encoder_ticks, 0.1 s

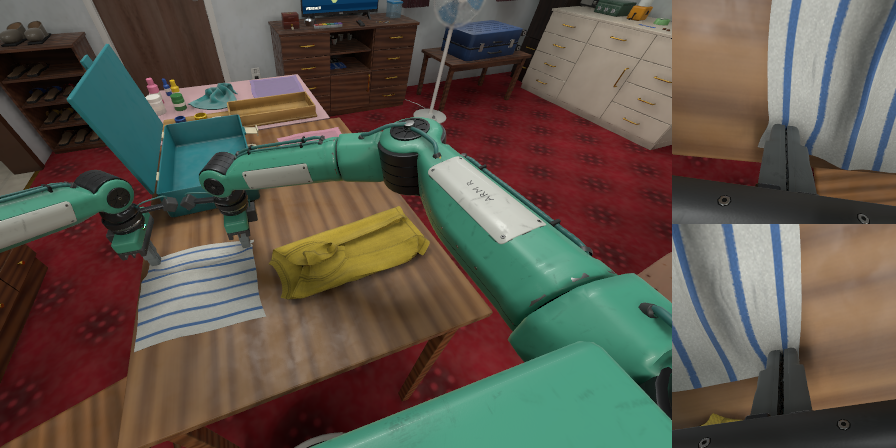R joints 88 5 -105 68 93 -75 -26, 656 49 13, 1 0 -100, 100 -2 1, 2. L joints 90 40 -107 83 92 -73 -49, 665 263 13, 0 0 -100, -100 3 0, 0. Torso joints 557. Base. Head -18 46. Camera 132 -23 570, 66 -21 -72, -31 -95 0
3045,2100,858,2817,3107,1195,1755,2,3068,2500,836,2994,3093,1214,1494,0,557,0,0,2048,1846,2568

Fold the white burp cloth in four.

3044,2101,856,2821,3106,1196,1758,3,3066,2501,835,2996,3093,1214,1495,5,557,0,0,2048,1846,2568
